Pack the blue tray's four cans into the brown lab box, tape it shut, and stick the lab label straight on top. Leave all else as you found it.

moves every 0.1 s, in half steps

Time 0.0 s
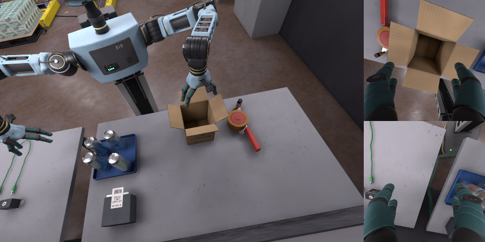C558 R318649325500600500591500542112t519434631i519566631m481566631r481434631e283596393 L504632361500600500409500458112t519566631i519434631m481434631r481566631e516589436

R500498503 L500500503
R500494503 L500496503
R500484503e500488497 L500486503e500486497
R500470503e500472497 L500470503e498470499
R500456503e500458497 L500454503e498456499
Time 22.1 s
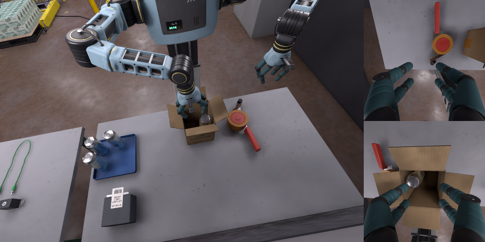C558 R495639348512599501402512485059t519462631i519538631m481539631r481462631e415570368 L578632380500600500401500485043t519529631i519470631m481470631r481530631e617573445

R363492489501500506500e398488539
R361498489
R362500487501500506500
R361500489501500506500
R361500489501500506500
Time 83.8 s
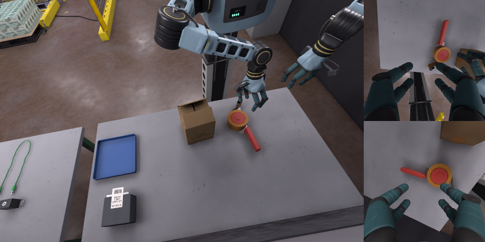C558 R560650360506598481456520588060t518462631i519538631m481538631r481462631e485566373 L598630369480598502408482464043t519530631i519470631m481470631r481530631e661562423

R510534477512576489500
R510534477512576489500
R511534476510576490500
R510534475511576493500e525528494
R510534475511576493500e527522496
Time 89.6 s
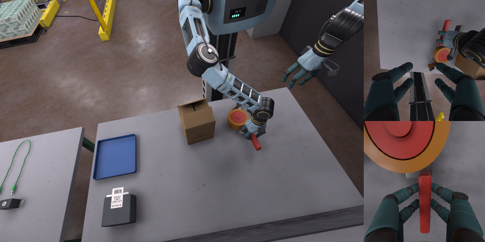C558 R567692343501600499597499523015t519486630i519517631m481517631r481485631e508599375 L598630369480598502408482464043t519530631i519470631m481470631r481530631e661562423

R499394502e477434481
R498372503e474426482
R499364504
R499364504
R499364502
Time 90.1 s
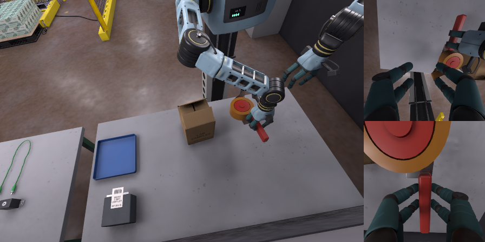C558 R567665343501600498597499523015t519486630i519517631m481517631r481485631e500583371 L598630369480598502408482464043t519530631i519470631m481470631r481530631e661562423

R499364502
R499364502
R499370504
R499378504
R499398504
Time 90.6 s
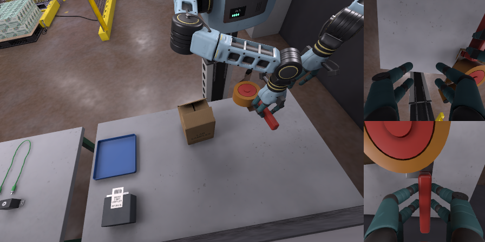C558 R567638343501600498597499523015t519486630i519517631m481517631r481485631e496570371 L598630369480598502408482464043t519530631i519470631m481470631r481530631e661562423

R499422502
R499454502
hold
hold
hold
hold
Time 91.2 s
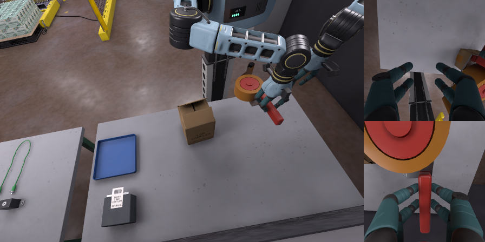C558 R567631343501600499597499523015t519486630i519517631m481517631r481485631e495566372 L598630369480598502408482464043t519530631i519470631m481470631r481530631e661562423

hold
hold
R499498504
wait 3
R498496503 B500500499
B497501493
B491502482
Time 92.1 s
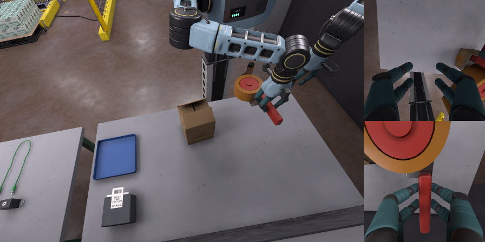C558 R566631343501600499598499522015t519486630i519517631m481517631r481485631e494567373 L598630369480598502408482465043t519530631i519470631m481470631r481530631e661562422

B484504469
B477506457
R494494511 B472508446
B468509438
R499496504504500501500 B465511431
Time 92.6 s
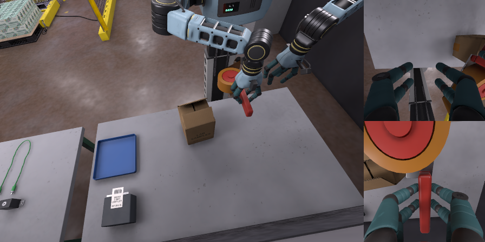C558 R544631356501600498600499505015t519486630i519517631m481517631r481485631e478566397 L580630376481598505403482481043t519530631i519470631m481470631r481530631e651562418

R502498501 B463512427
B462512425
R503496502503500502500 B463511425
R502496504 B464511428
Rt500525486i501460473m501461475 B466511433
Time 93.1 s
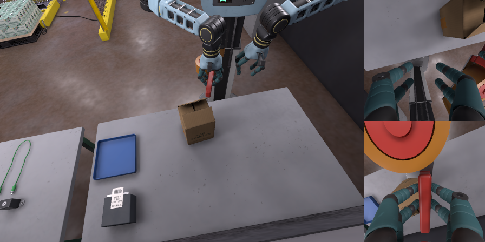C558 R515631384500600499597499477015t519486630i519517631m481517631r481485631e464567441 L554630393483598510402482509043t519530631i519470631m481470631r481530631e635562413

B470509440
B475507450
B480505461
B486504473
B493502486
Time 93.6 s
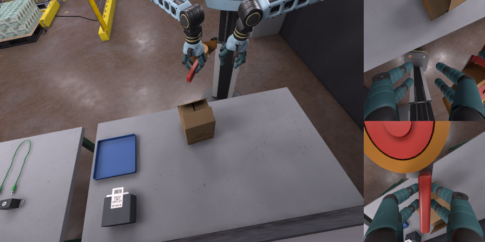C558 R501631405500600499592500461015t519485630i519517631m481517631r481485631e461567470 L542630407485598513405482525043t519530631i519470631m481470631r481530631e624562413

hold
hold
hold
hold
hold
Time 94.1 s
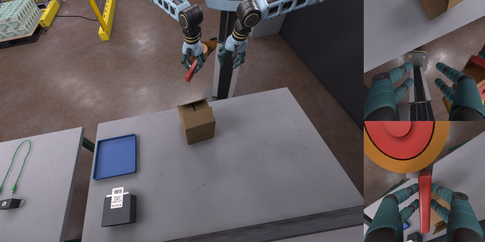C558 R501632405500600500592500460015t519485630i519517631m481517631r481485631e461567471 L541630407485598513405482526043t519530631i519470631m481470631r481530631e624562413

R484490495 L492498494495508503500t500508500i500492500m500493500r500507500
R462488477500498500500 L483500476491516508500t500512500i500489500m500489500r500511500
R432484457494496498500 L466504453484528513500m500490500
R412480443486494499500 L454506436479540517500
R397476436474490497500 L441506423473550522500t500502500i500497500
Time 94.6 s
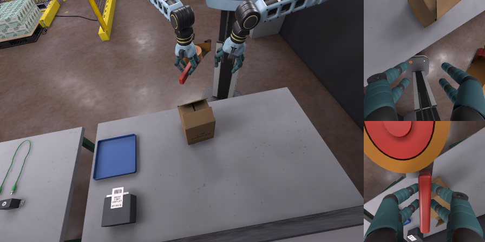C558 R491629399501600496592498462015t519485630i519517631m481517631r481485631e460567471 L536630400481598509411479541064t519541631i519461631m481460631r481540631e621564412

R392474437463486496500 L434506412469556524500
R394476441451480494500 L431506407464560525500
R397476444443478495500 L429506403460560525500
R403478446440476496500 L429508403459560523500
R405478445438476494500 L431508404457558522500
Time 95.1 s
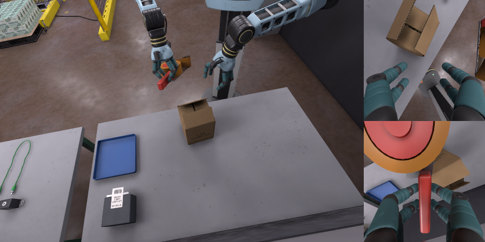C558 R469625384508592461596483479015t519485630i519517631m481517631r481485631e450571481 L521632379466594497442481579066t519541631i519459631m481459631r481541631e610571411

R405480445438476494500 L437508412459554519500
R405480445437478496500 L447506422462546516500
R408478445434480499500 L460504440469534514500
R414478444435482502500 L474502459477524510500
R438482446432486505500t499525487i501460473m501462475r501538474 L487500477487514507500
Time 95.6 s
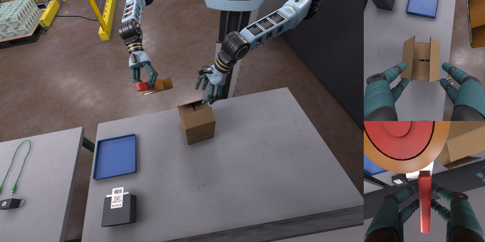C558 R449621370521564426597476506015t519485630i519517631m481517631r481485631e446582488 L509634363454588488472498596066t519541631i519459631m481459631r481541631e599578412

R471486444433488508500
R518492442433492508500
R554494441434494509500
R575496444438496507500
R575498450444498506500
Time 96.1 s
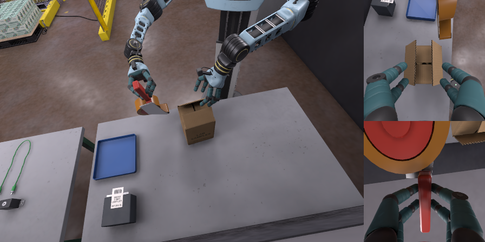C558 R452618356526523406596489524015t518485630i519517631m481517631r481485631e453600484 L508634361452587487474500597066t519541631i519459631m481459631r481541631e598578412

R560500463455500505500
R546502475466502504500
R527500488
R517498498
R508496503497500500500
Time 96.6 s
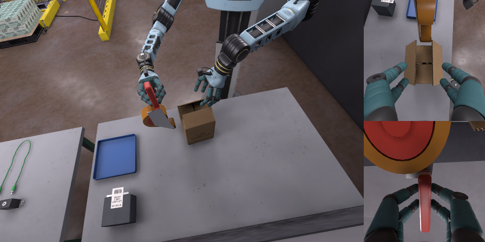C558 R460619350525502403597497525015t518485630i519517631m481517631r481485631e465611478 L508634361452587487474500597066t519541631i519459631m481459631r481541631e598578412

hold
R503494505497500500500
hold
hold
hold
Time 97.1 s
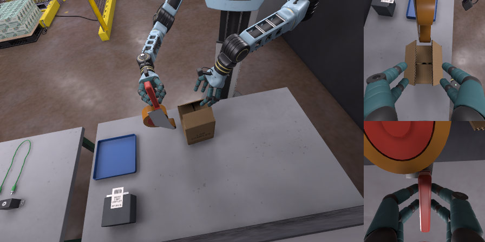C558 R461619350525501403597497525015t518485630i519517631m481517631r481485631e466611478 L508634361452587487474500597066t519541631i519459631m481459631r481541631e598578412

hold
hold
R505492504 L503496505
R506490505
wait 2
R502496504499500502500
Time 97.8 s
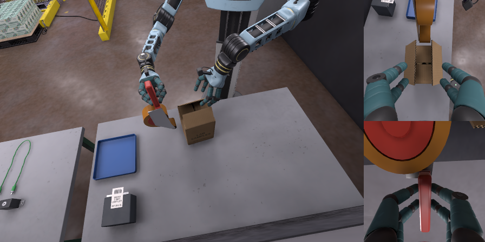C558 R461618350526501403597497526015t518485630i519517631m481517631r481485631e465611478 L508634362452587487474500597066t519541631i519459631m481459631r481541631e598578412

R502496504
hold
R503496502 L505502504
R498496499498500499500 L505518504
R498496496500498497500 L503538502
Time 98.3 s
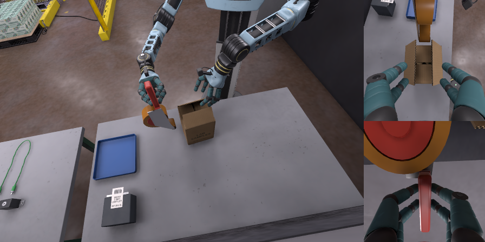C558 R461618349526500403597497526015t518485630i519517631m481517631r481485631e466611477 L508635362452587487474500597066t519541631i519459631m481459631r481541631e598579412

R500498497 L502556501
L502564501
L502566501
L503564502497498500500
L503554505
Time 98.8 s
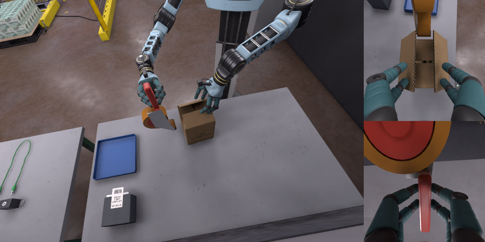C558 R460618348527500404596496527015t518485630i519517631m481517631r481485631e467610476 L508648361452587487474500597066t519541631i519459631m481459631r481541631e596586413

L505544504
L503536502
L504530501
hold
hold
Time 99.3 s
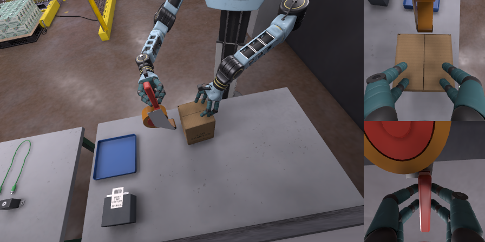C558 R460618349526500404596496526015t518485630i519517631m481517631r481485631e467610475 L508654361452586486474500596066t519541631i519459631m481460631r481540631e594589415

L503512502r500501501
Lm500498500
hold
Lr500502501
hold
Lm500498501
hold
Lm500497501r500503501
R501500498
Rt500524488i500460472r500538473
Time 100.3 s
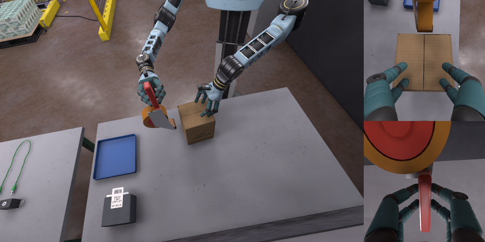C558 R460618349526500404596496526015t518485630i519517631m481517631r481485631e468610475 L508654361452587487474500596066t519541631i519459631m481460631r481540631e594589415

hold
Lr500504501
Lm500496500
hold
Lr500504501
R512496504498500499500
R527496508500502497500 Lr500505501
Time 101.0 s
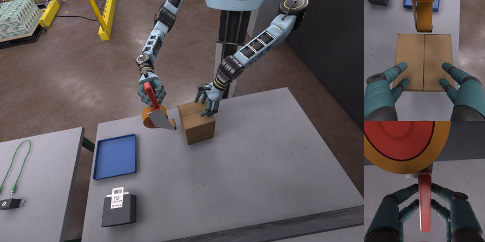C558 R461618349526500404596496526015t518485630i519516631m481517631r481485631e468610475 L508654361452587487474500597066t519541631i519459631m481460631r481540631e594589415

R541496512501502496500 Lm500495500
R546496513501500496500
R537498511500500490500
R521498506502500484500 Lr500506501
R509496502505500478500 Lm500495501
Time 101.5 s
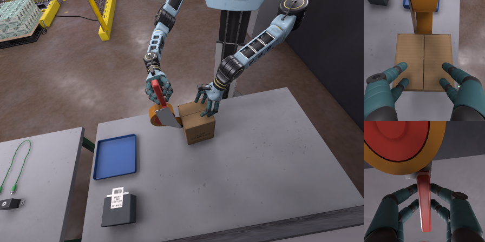C558 R468618351525499403596490525015t518484631i519515630m481517631r481486631e466614480 L508654361452587487474500597066t519541631i519459631m481459631r481540631e594589415

R504496501506498477500i500462473
R509488502t501527487i500464475m500461476
R515476504502498491500 Lr500507500
R519466505501498498500 Lm500494500
R522462505499498502500
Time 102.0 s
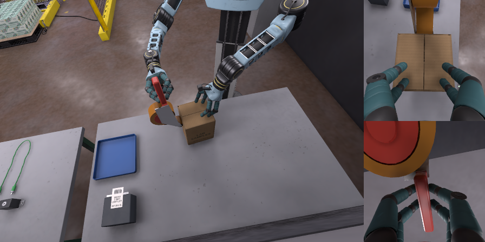C558 R469615351526499403595483525015t517482631i519513630m481518631r481486630e464613481 L508654361452587487474500596066t519541631i519459631m481460631r481540631e594589415

R523462506499498504500i500466476m500461475r500536474
R525462504499500504500 Lr500507500
R532462508498500509500
R547468512495498516500
R562472516493498525500 Lr500508500
